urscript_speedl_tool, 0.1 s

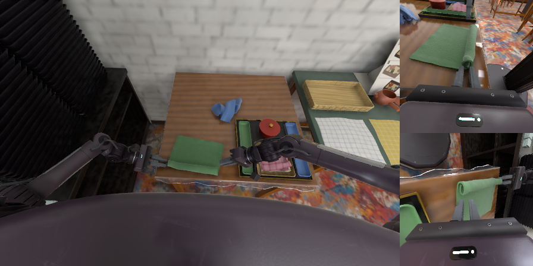R 107 677 236, -70 72 3, -72 -70 4, 12. L -167 710 247, 88 47 -5, -6 0 -100, 12. Base. Head 3 60. Camera 1433, 0 87 50, 100 0 0

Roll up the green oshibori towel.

speedl(in_tool([0.000, 0.000, 0.000, 0.00, 0.00, 0.00]), a=5) # right
rq_move(227) # right
speedl(in_tool([0.000, 0.001, -0.022, 0.00, 0.00, 0.00]), a=5) # left
rq_move(226) # left
set_base([0.000, 0.000, 0.00])
set_head([0.00, 0.00])
